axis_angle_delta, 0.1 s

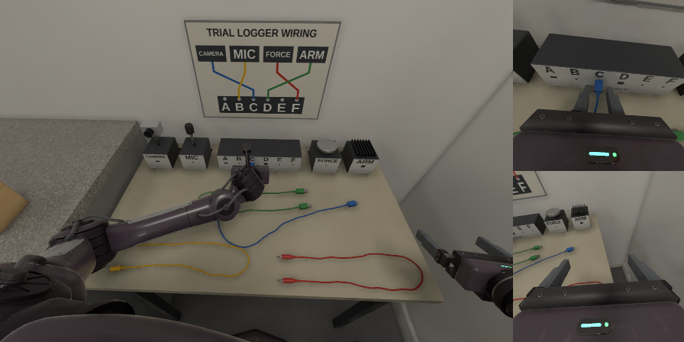R 448 -311 160, 86 14 -49, 16 -99 0, 110. L 614 192 56, 79 22 -57, 27 -96 1, 29. Base. Head 17 47. Camera 130 23 596, 65 20 -74, 30 -95 0

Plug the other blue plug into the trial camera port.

right position: 0.0 0.0 0.0
left position: -3.1 -1.3 2.6; rotation: 0.01 0.04 -1.00 1.5
base: 0.0 0.0 0.0
head: -0.1 0.0
